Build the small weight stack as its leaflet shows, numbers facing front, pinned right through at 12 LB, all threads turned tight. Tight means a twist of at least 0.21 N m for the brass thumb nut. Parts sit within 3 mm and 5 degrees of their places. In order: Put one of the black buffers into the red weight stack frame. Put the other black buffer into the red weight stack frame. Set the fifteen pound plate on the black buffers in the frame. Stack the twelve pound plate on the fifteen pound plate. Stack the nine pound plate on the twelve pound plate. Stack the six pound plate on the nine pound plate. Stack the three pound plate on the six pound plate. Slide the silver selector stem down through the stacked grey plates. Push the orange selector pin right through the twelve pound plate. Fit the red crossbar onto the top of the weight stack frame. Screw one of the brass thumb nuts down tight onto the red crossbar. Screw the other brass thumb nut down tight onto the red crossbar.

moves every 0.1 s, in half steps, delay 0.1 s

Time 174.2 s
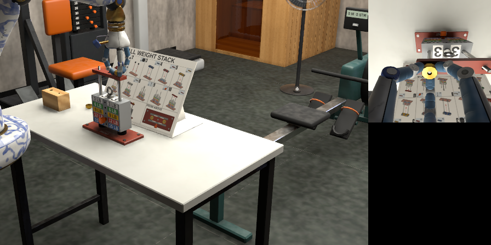C523 R442628679500600500483500599023t500480646i517510646m485510645e374552637

R502498498500618500500
R501498496500618498500
R501498496500618498500
R501498496498618498500
R501498496498618500500
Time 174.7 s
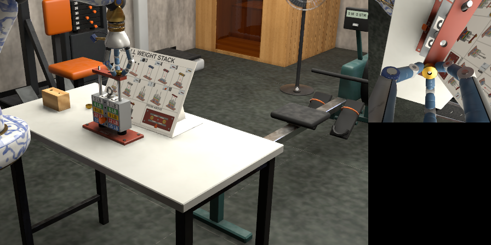C523 R443628678500600500586500550023t500480646i517510646m485510645e371550643

R499498496500618500500e495498505
R499498496500618498500
R499498496498618498500
R497498496498618500500
R497498496500618500500
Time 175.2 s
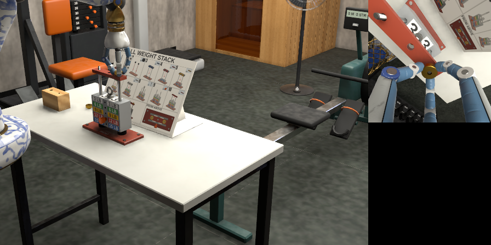C523 R442628678500600500584500445023t500480646i517510646m485510645e369550645

R497498496500618498500i465481474m529481477
R498498498498618500500
R498498498498618500500
R498498498498618500500
R498498500500618500500
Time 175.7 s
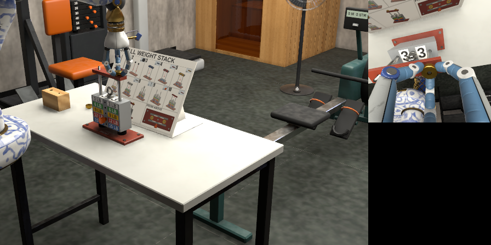C523 R442628678500600500488500401023t500480646i517510646m485510645e367550649

R498498500500610500500
R498498500498568500500
R500498498498524500500
hold
R500498498500500500500t501522488i471484480m524484483
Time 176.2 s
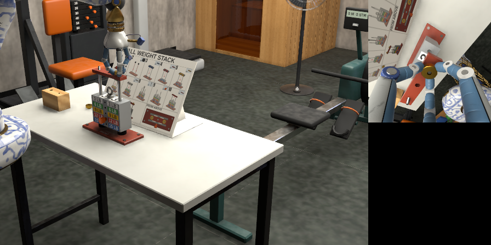C523 R442628678500600500431500427023t500480646i517510646m484510645e366550651

Rt500516493i479488488m517488490
Rt500506498i492496497m506496497
Rt500499500i501500500m500501500
R498498500m500501500
R498498500500492500500t500499499i501501499m499501499
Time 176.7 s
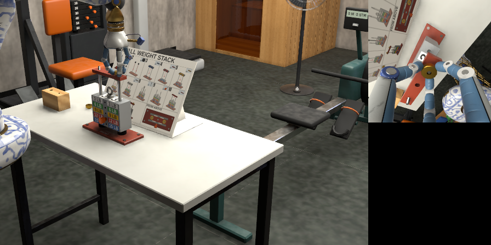C523 R442628678500600500431500427028t500477647i519511647m482511646e366550651

R500498498500454500500t500499499i501501499m499501499
R500496498500412502500t500495500i505504500m495503500e507500482
R500496498500394502500t500493500i507504500m494503501
R502498498500390500500t500495500i505503500m494503501
R500500498502390500500t500498500
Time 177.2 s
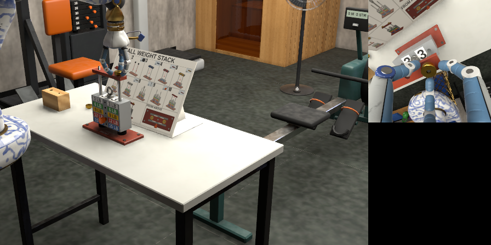C523 R442628678500600500499500400041t500470646i524515646m477513646e367550648

R502500498500390502500t500501500
R502500500500390502500
R502500500500390500500
R502500498500390500500
R502498500500390502500
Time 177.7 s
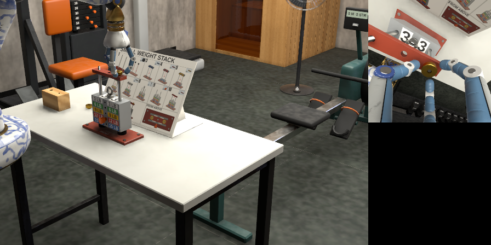C523 R442628677500600500580499440042t500471646i525515646m475514646e369550646

R502500502500390502500
R502500502500390502500
R502500500500388500500e511502482
R502500500502388500500
R500500502500390502500
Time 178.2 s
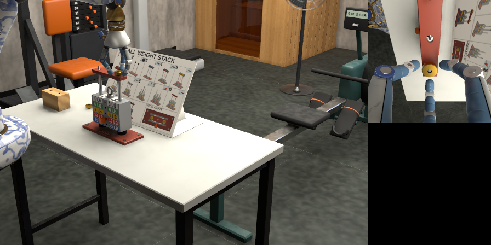C523 R443628678501600500592500539042t500471646i525515646m475514646e371550642

R499500504500390502500
R500502502500390500500
R500502500500398500500
R500502500500436500500
hold
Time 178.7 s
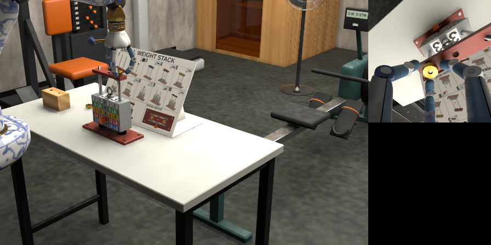C523 R443628678500600500517500599042t500471646i525515646m475514646e373551639

hold
R498500502500500500500
Rt500502500i498499500m502499500
R500498500t500504500i497498500m504498500
R500498498500502500500t500504500i497498500
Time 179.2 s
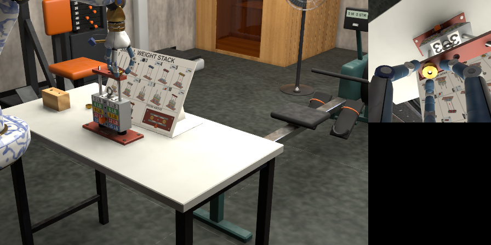C523 R443628678500600500516500599040t500472646i524514646m476514646e373551639

Rt500504500i497498500m504498500
R500500500500502500500t500504500i497498500m504497500
Rt500504500i497498500m504497500
R500500500500502500500t500504500i496498500m504497500
Rt500499500i501500500m504498500
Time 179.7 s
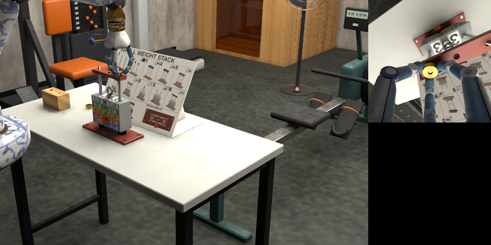C523 R443628678500600500517500599029t500478646i521512647m482510646e373551639

R500500500500502500500t500501500i499500500m501500500
Rt500511495i486492493m513493493
R500500500500510500500t500520491i476486486m523487485
R500500500500546500500t500520490i475485485m524486484
R500498500500584500500
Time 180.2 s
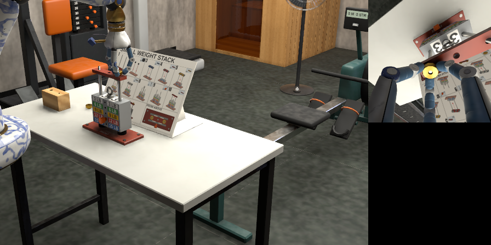C523 R443628678500600500532500595024t500480646i520511646m485509646e372551639

R500498498500606500500t500520490i473486484m524486484
R500498498500614500500t500523488i470485481m527485481
R500498498500616498500t500525486i468483478m529483478
R500498498500614498500t500526484i466482476m531483476
R500498498500614500500
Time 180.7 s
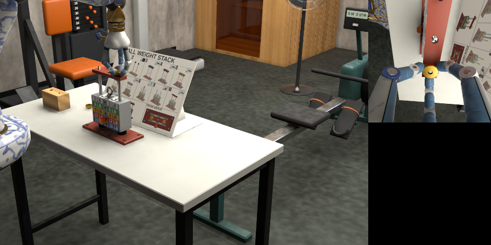C523 R442628678500600500598500520023t500481646i519511646m485508645e370550643

R500498500500616500500m531484477e497500507
R500498500500616498500
R502498498500616498500
R502498500498614500500
R502498500498610500500
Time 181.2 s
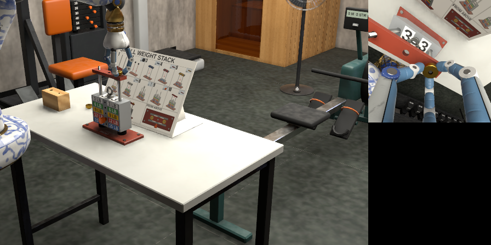C523 R442628678500600500571500430023t500481645i519511646m485508645e369550645

R502498498500592498500
R502498498500570498500
R502498498500556500500
R504498497500548500500
R503498495498542498500
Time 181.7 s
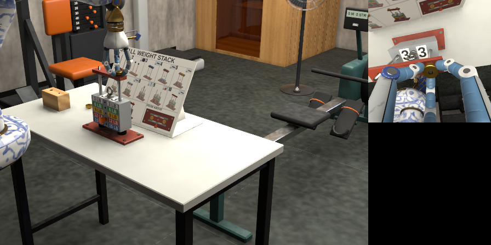C523 R441629678500600501503501400023t500481645i521508646m487511645e367550648

R503498495498538498500i464486476m528480477
R503498495500532500500
R503498495500528500500i462489476m526479478
hold
R503498495500506500500i462490476m526478478
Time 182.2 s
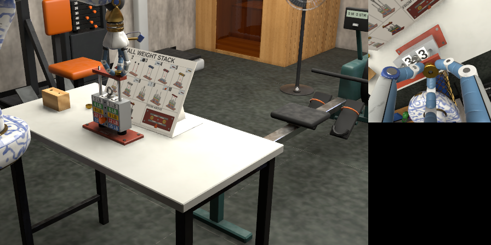C523 R441629679500600500478500402023t500481645i522507646m488511645e367550649

hold
hold
R503498495498512500500i461490475m525477477
R503498495498524500500
R503498495500526498500
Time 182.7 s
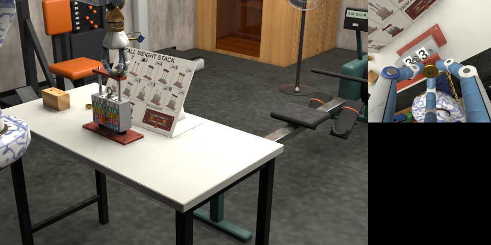C523 R442629679499600500469500405023t500481645i521509646m487511645e367550650

R503498493500522498500t501526485i461490475m525476477
hold
Rt501526485i461491475m524475478
hold
hold
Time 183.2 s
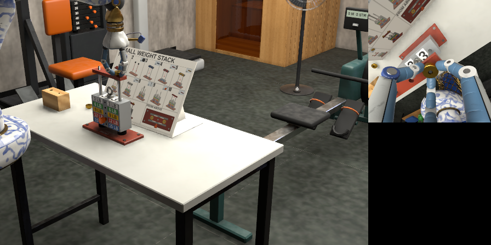C523 R442629679500600500461500408023t500481645i520510646m487511645e367550650

Rt500514494i480492490m514488491
Rt500501500i501498500m501500500
Rt500499500i501499500m499500500
Rt500499499i501501500m499501500
R503500495500502500500t500500499i501501500m499501499
R502500498t500499499i502502500m499501499
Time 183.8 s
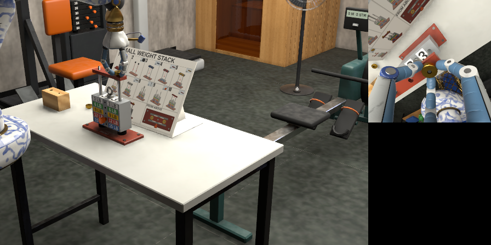C523 R442628678500600500460500408028t500477646i521510646m485512646e367550650

Rt500492500i507505500m489505500
Rt500490500i506505500m487505500
Rm490503501
R500498500t500498501
R496476503500496500500t500501500
